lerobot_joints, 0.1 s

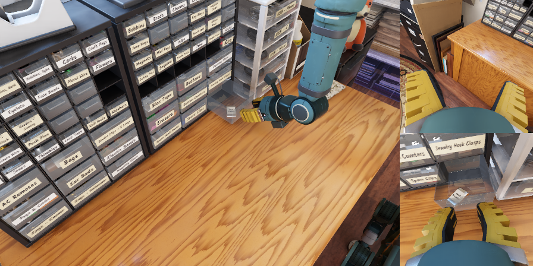R joints 77 38 5 126 20 -61 -8, 171 -665 61, 0 -82 -58, -100 0 0, 36. L joints -14 28 -16 131 105 42 21, 505 35 254, 44 -76 -48, -86 -52 3, 87. Torso joints 112. Camera 701 -328 658, -45 -48 -75, -70 71 -4
{"right_j1.pos": 77.1, "right_j2.pos": 37.7, "right_j3.pos": 4.8, "right_j4.pos": 126.4, "right_j5.pos": 19.6, "right_j6.pos": -60.6, "right_j7.pos": -8.3, "right_grip.pos": 42, "left_j1.pos": -13.7, "left_j2.pos": 28.5, "left_j3.pos": -16.1, "left_j4.pos": 131.1, "left_j5.pos": 105.2, "left_j6.pos": 41.8, "left_j7.pos": 21.0, "left_grip.pos": 100, "t1.pos": 111.7}

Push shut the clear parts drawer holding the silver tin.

{"right_j1.pos": 78.5, "right_j2.pos": 37.8, "right_j3.pos": 5.4, "right_j4.pos": 122.4, "right_j5.pos": 19.5, "right_j6.pos": -56.9, "right_j7.pos": -10.0, "right_grip.pos": 40, "left_j1.pos": -13.8, "left_j2.pos": 28.4, "left_j3.pos": -16.1, "left_j4.pos": 131.0, "left_j5.pos": 105.1, "left_j6.pos": 41.7, "left_j7.pos": 21.2, "left_grip.pos": 100, "t1.pos": 110.9}
